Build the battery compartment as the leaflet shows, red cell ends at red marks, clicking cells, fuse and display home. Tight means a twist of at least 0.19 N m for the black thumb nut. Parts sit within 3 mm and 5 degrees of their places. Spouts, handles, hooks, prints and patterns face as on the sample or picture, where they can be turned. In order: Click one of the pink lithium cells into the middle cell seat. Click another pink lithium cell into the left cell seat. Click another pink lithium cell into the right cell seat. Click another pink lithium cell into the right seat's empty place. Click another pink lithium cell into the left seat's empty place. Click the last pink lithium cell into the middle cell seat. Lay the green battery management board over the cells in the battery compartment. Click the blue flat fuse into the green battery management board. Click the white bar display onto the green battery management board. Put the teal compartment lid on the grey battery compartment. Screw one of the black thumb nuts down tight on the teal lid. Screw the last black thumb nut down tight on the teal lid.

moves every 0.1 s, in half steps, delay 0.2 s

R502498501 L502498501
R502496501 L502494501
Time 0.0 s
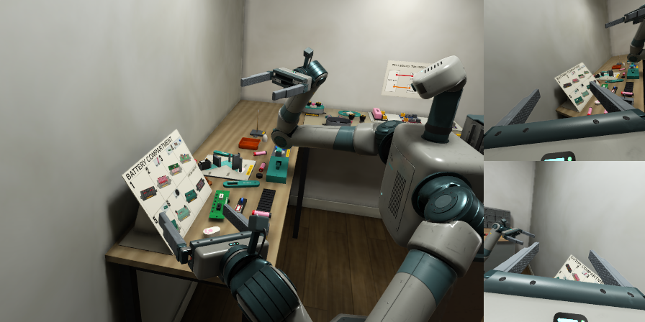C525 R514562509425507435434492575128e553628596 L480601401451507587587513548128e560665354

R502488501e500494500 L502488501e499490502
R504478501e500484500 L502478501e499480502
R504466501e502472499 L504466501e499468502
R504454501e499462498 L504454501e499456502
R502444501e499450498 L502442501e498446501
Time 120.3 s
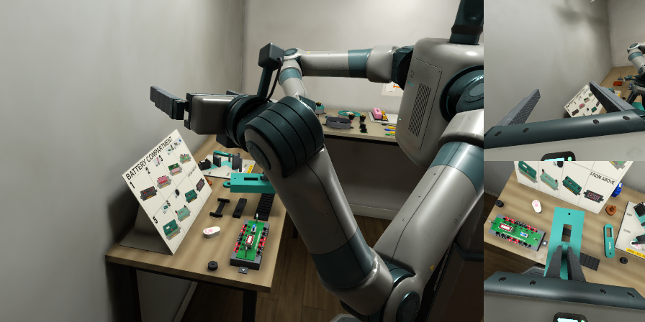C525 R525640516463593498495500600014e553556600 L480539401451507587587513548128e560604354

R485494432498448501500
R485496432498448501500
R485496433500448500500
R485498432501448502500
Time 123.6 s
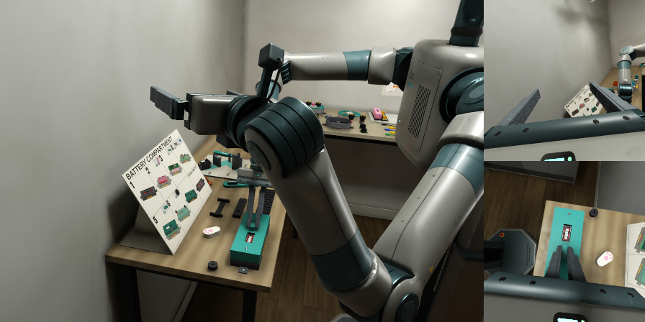C525 R515660473492593463402500522024e536556571 L480539400451507587587513548128e560604354

hold
hold
hold
hold
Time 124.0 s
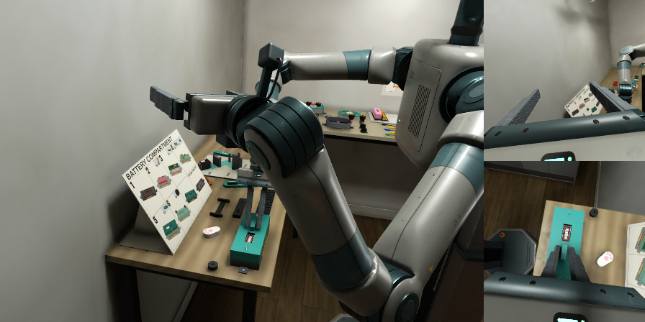C525 R515660473492593463402500522024e536555570 L480539400451507587587513548128e560604354

R502470501
R504446507501498502500
R506436536503484503500
R512446571507470504519e515436546
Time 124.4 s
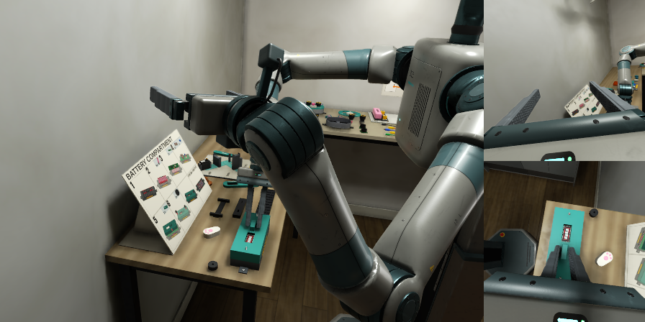C525 R515659473492593463402500522024e536555570 L480539400451507587587513548128e560604354

R514462602510458506500
R516476616510452507500
R516486622510450507500
R517494624510450507500e542476573
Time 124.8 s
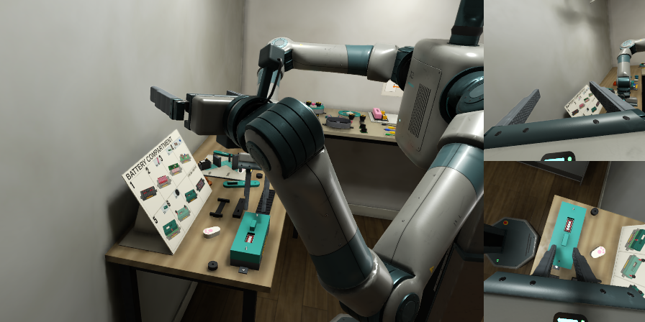C525 R517650484495594466400497505043e538545577 L480539400451507587587513547128e560604354

R517498624510450507500e542480569
R517502624510450507500e544484567
R517502624510450507500e548492567
R517504624510450507500e557512575
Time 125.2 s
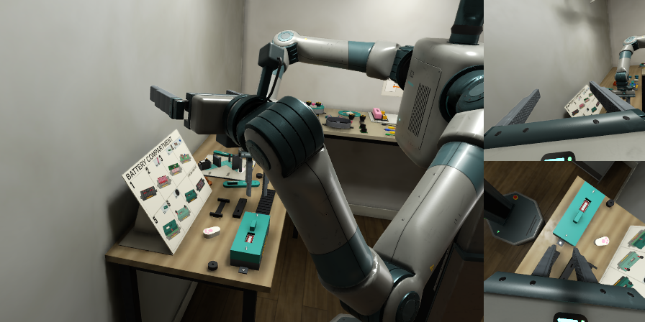C525 R519649504500596470403493477043e545540590 L480539401451507587587513548128e560604354

R515504625512450507500e558514573
R515502625512450507500
R515504627512450507500
R515504625510450507500
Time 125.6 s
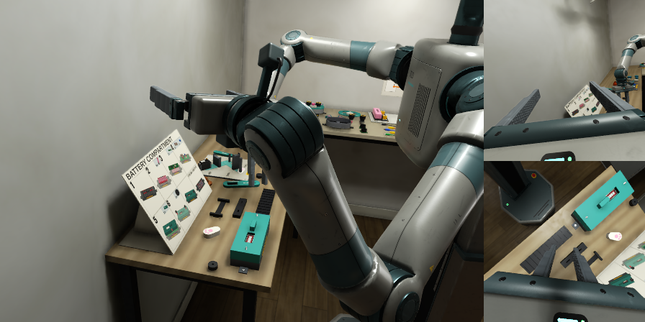C525 R521650524503597476413491451043e555540602 L480539401451507587587513547128e560604354

R515502625510450507500e560512556
R513502625510450507500e564516557
R515504627512450507500e559512548
R513504625512452507500e556502542
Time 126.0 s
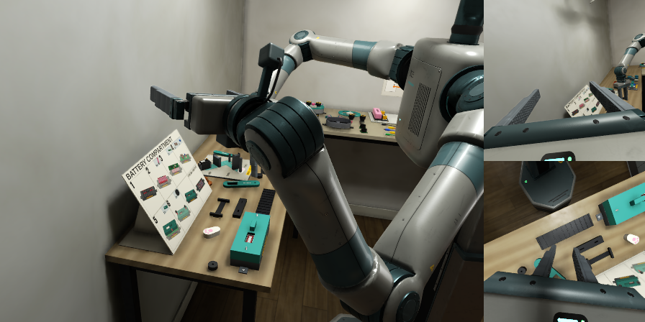C525 R523651545504598483431491428043e565541612 L480539401451507587587513547128e560604354

R513508625512452507500
R512508621510450507500e560514543
R512514615510450507500e558522537 Le497500503
R511518605510450507500e547522528
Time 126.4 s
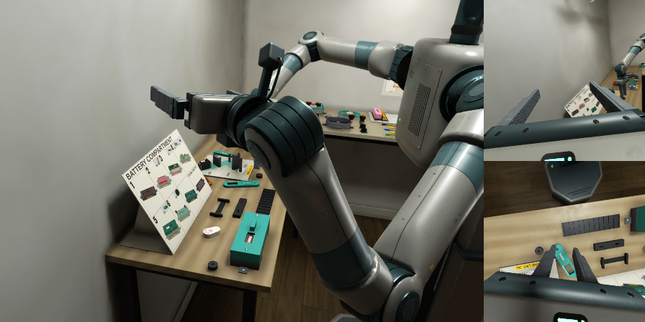C525 R525652565504599490453493412043e575542621 L480539401451507587587513547128e560604354

R507522583513450509500e530514517
R507524560512454507500e515508508
R504518534508466506500
hold
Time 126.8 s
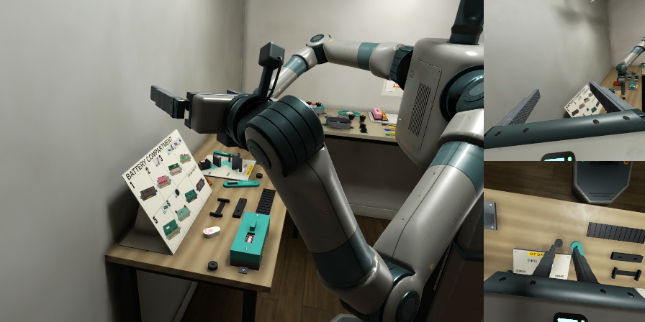C525 R526655581502600497480497402043e584545626 L480539401451507587587513547128e560604354

hold
hold
hold
hold
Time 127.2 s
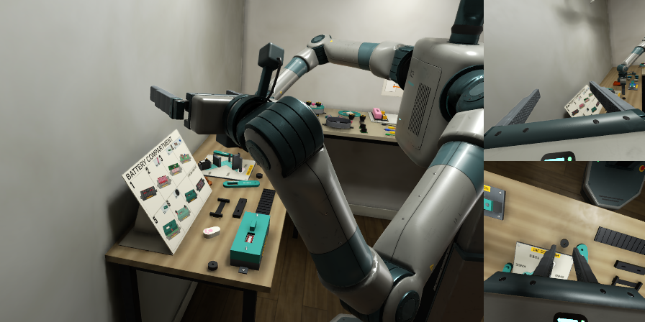C525 R526657584500600499492499400043e586545627 L480539401451507587587513547128e560604354

hold
hold
R501498498
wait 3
R500540500500500500496
R498578501
R500594500
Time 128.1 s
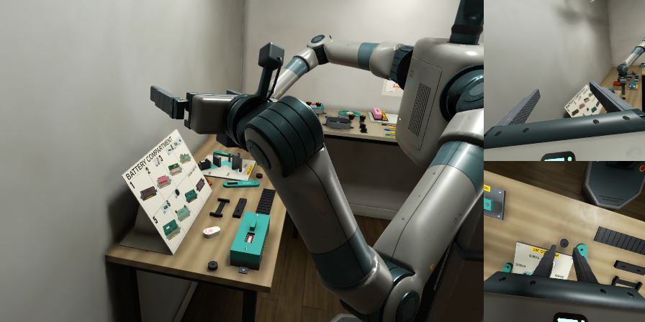C525 R526657584500600500491500400043e586545627 L480539401451507587587513547128e560604354

R500580500
R500554500
R502534499501500502500
hold
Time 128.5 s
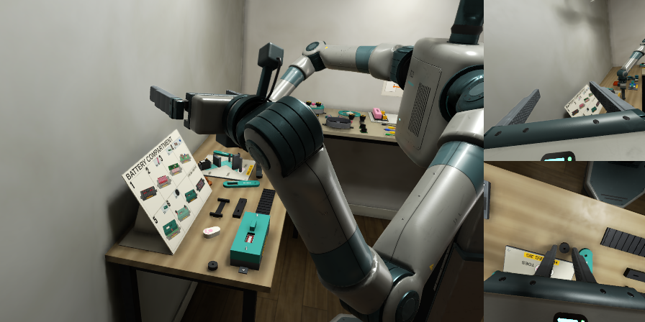C525 R525671584501600500492500400039e582552624 L480539401451507587587513548128e560604354

hold
hold
R500500500
hold
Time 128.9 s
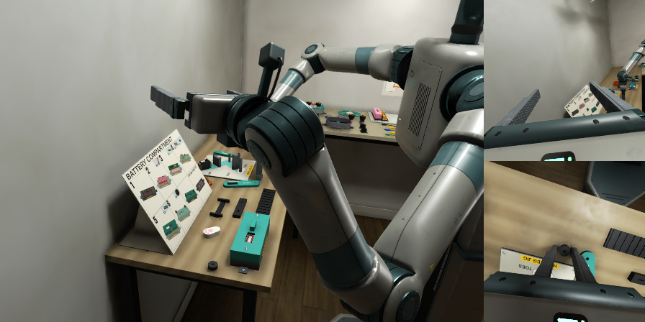C525 R526674584500600500492500400039e581554624 L480539401451507587587513548128e560604354

hold
R504498501
R506500500
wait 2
R504498499
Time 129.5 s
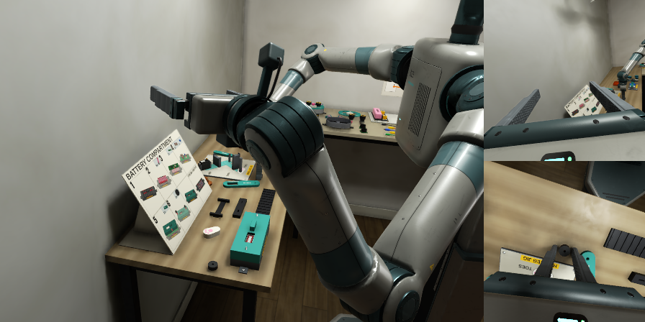C525 R526675584500600500492500400039e581554624 L480539401451507587587513547128e560604354

hold
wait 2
R502498499500500500461
hold
hold
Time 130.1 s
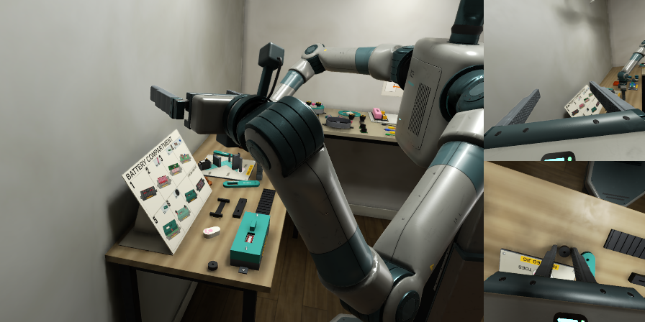C525 R526675584500600500492500400039e581554624 L480539401451507587587513548128e560604354

hold
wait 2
R502456499e504474505
R501416498e514454513
R501382481
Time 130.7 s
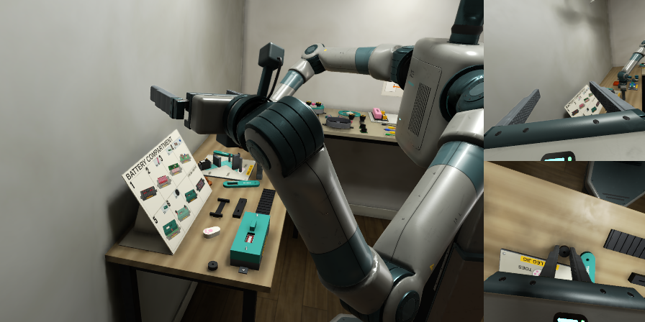C525 R526675584500600500492500400027e581554624 L480539401451507587587513547128e560604354

R503376458
R500386425
R496404399
R495428379e434466458
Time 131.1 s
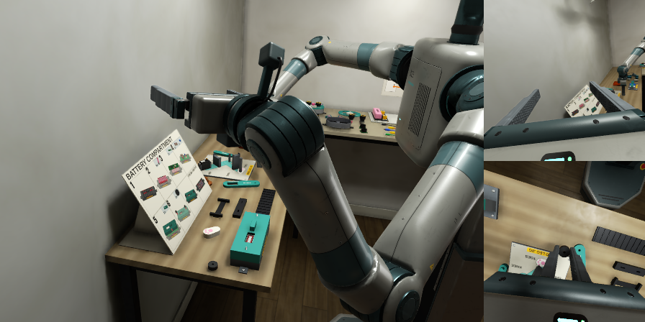C525 R526657580499600500491500400027e584546626 L480539401451507587587513547128e560604354

R493448367
R493464359 L502498499
R494474356
R494482356e403494415
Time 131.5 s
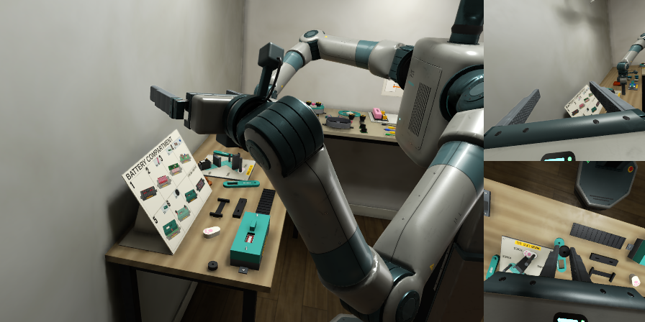C525 R524645561500600500492500400027e576541621 L480539401451507587587513548128e560604354

R494484354
R494484354
R494484354
R494488354
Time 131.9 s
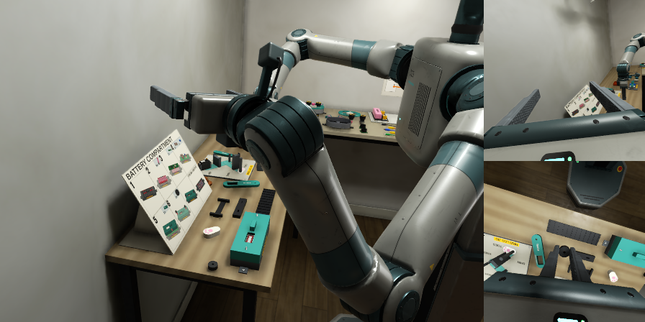C525 R523642538500600500491500400027e560539608 L480539401451507587587513548128e560604354

R494494354e421506381
R494508356 Le496500501
R494522362
R494542377
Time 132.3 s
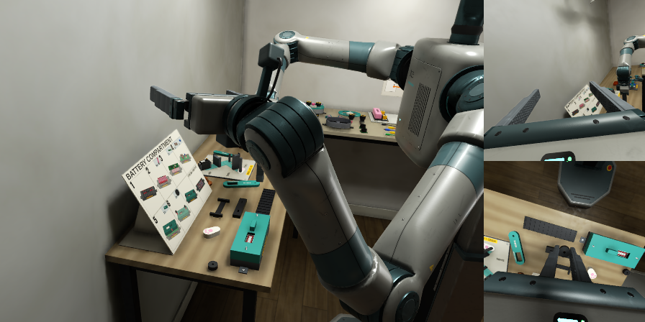C525 R521641514500600500492500400027e546540591 L480539401451507587587513548128e560604354

R496562399
R499566432
R500558463
R501540483
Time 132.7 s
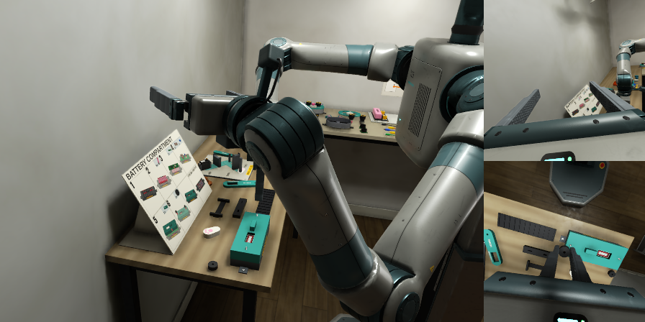C525 R520648494500600500492500400027e536544572 L480539400451507587587513548128e560604354

hold
hold
R502500501
hold
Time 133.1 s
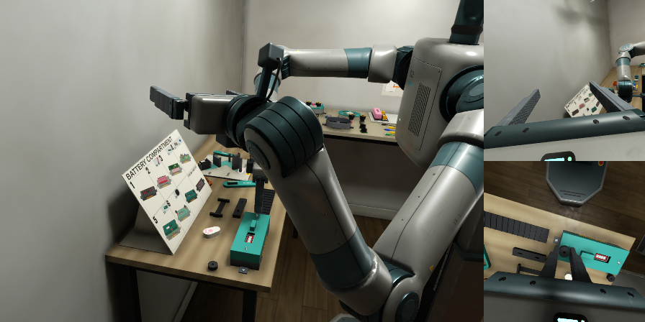C525 R520655491500600500492500400027e534551566 L480539401451507587587513547128e560604354

hold
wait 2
R502498506
hold
hold
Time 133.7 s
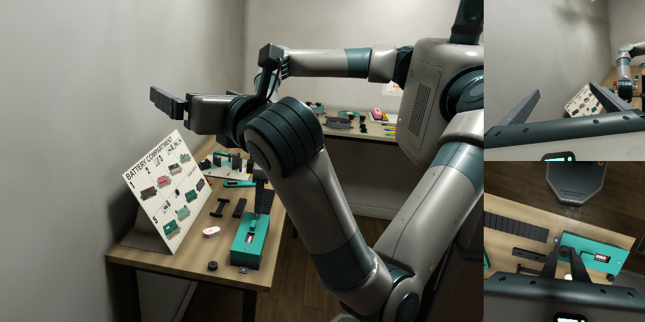C525 R520655491500600500492500400027e534551566 L480539401451507587587513548128e560604354

hold
hold
R502508501
R501516502
R502524501
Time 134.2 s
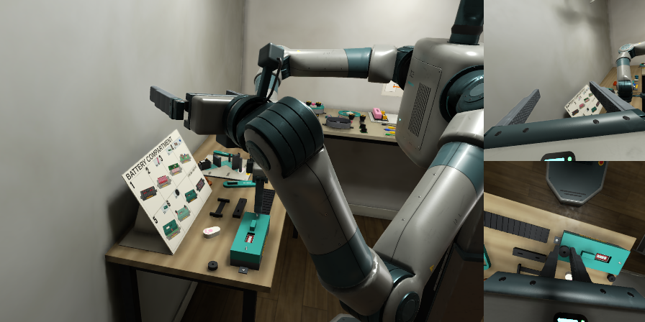C525 R520655491500600500492500400027e535551567 L480539401451507587587513548128e560604354

R501524502
R502516501
R502508501
hold
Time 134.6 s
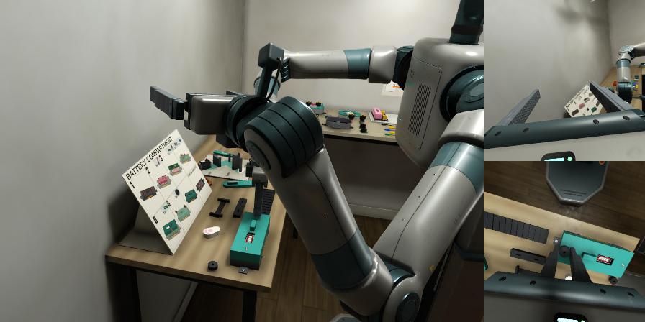C525 R519659491500600500492500400027e535553566 L480539401451507587587513548128e560604354

hold
hold
R505498503500546500500
R505498503500590500500
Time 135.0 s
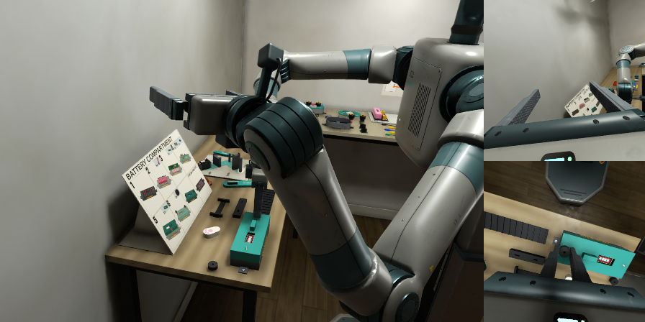C525 R519660491500600500492500400027e535554566 L480539400451507587587513548128e560604354

R505498503500626500500
R505498503500640500500
R505498503500644500500e506526507
R505498503500646500500
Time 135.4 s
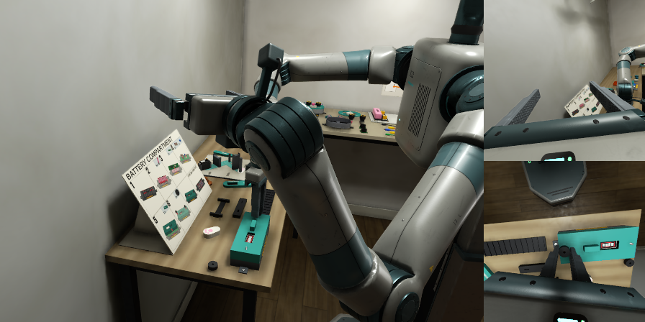C525 R519660491500600500447500415027e535556567 L480539400451507587587513548128e560604354

R505498503500646500500
R505498503498648501500
R505498503498648501500e509530510
R505498503498648501500
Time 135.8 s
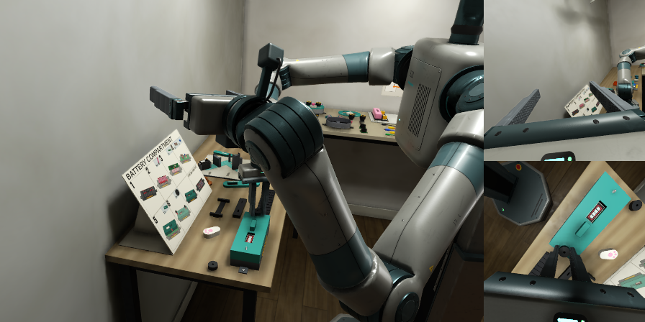C525 R519660491500600500402500480026e536561568 L480539400451507587587513548128e560604354

R505498503500646500500
R505498503500646500500
R505498503500646500500
R505498503500648500500
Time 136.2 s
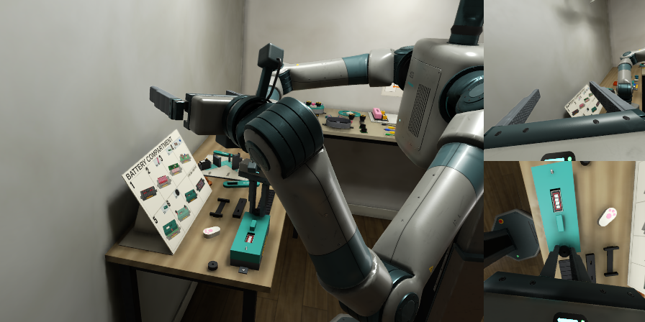C525 R519660491500600500418500558027e538565570 L480539400451507587587513548128e560604354

R505498503500648500500e512534505
R505498503500648500500
R505498503500646500500
R505498503500646500500
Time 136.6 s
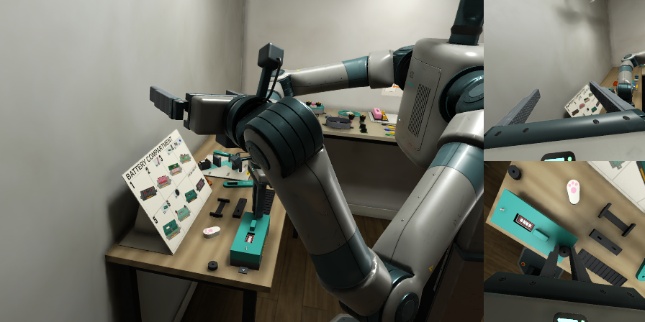C525 R519660491500600500486500599027e540571571 L480539401451507587587513548128e560604354

R505498503498646501500
R505498503498648501500e515538502
R505498503498648501500
R505498503500640500510
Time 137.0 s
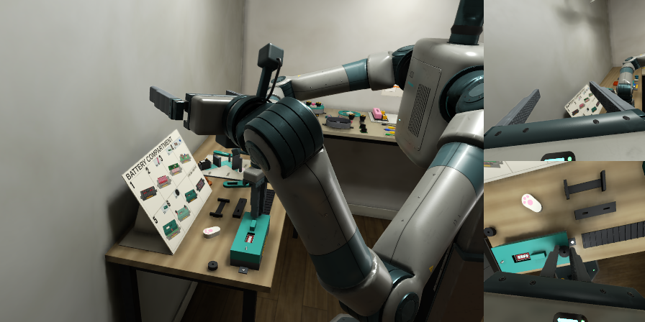C525 R519660491500600500563500578027e542578572 L480539400451507587587513548128e560604354

R505498503500602500500
hold
hold
hold
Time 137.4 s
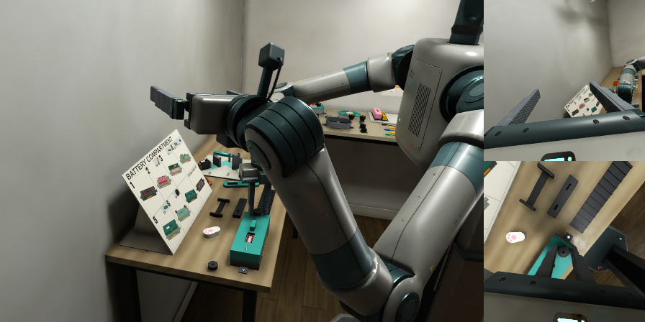C525 R520660491500600500598500519037e545583572 L480539401451507587587513547128e560604354

R500498500
hold
hold
hold
R502498501500456500500
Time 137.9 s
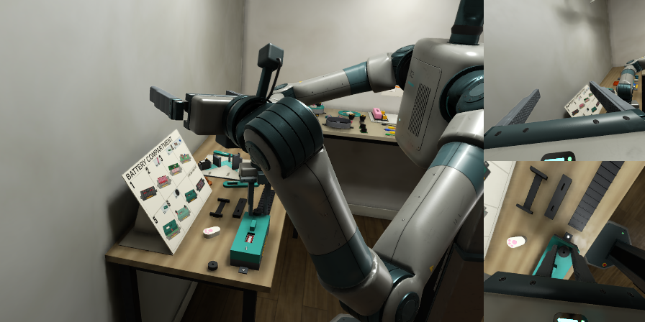C525 R519660491500600500599500514037e545584572 L480539401451507587587513547128e560604354

R502498501500410500500
R502498501500374500500e483460499
R502498501500362500500
R501498502498358501500
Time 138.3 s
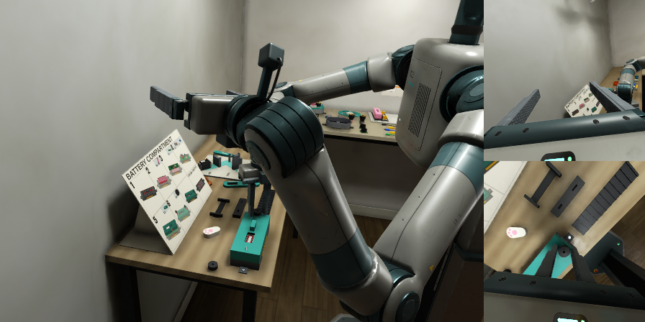C525 R520660491500600500591499541037e544583572 L480539401451507587587513548128e560604354

R503498503500356500500
R503498503500354500500e484460496
R502496501500354500500
R502498501500354500500
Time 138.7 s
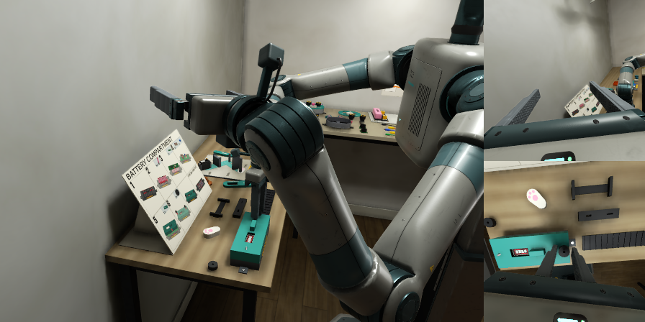C525 R519660491500600500534500594037e542576571 L480539401451507587587513548128e560604354

R501498502500356500500
R503498503500356500500e488464493
R503498503500356500500
R502498501499354498500
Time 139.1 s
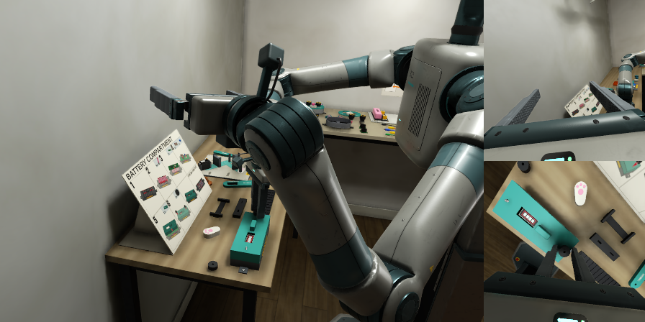C525 R519660491500600501455499589037e539570571 L480539401451507587587513548128e560604354

R502498501499354498500
R502498501499354498500
R502498501500354500500e491470490
R502498501500354500500
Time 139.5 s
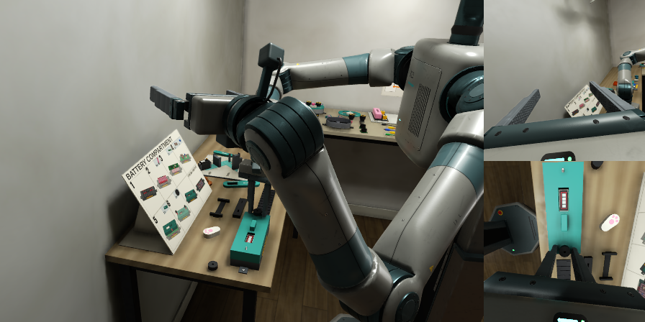C525 R520660491500600500404500528037e537565569 L480539401451507587587513548128e560604354

R502498501500356500500
R502498501500356500500e490468488
R501498502500356500500
R501498504500354500500
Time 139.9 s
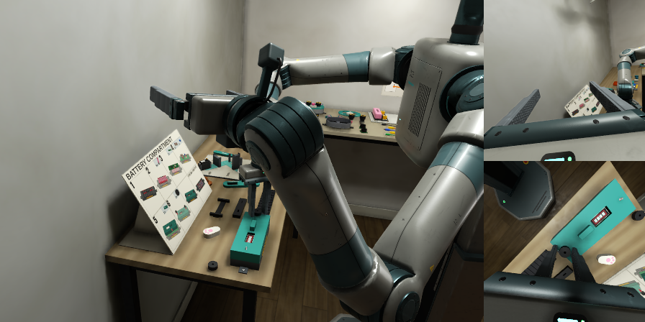C525 R520660491500600500414500449037e536560568 L480539401451507587587513548128e560604354

R502498501500354500500
R502498501500354500500
R502498501500354500500
R502498501500356500500e493476481
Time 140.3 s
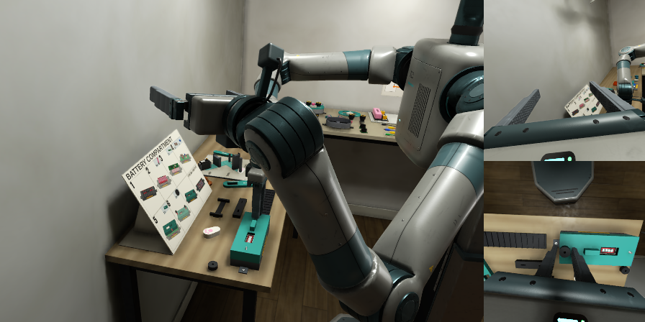C525 R519660491500600500478500402037e535555566 L480539401451507587587513548128e560604354

R502498501500356500500
R502498501500356500500
R503498503500362500500
R503498503500400500500
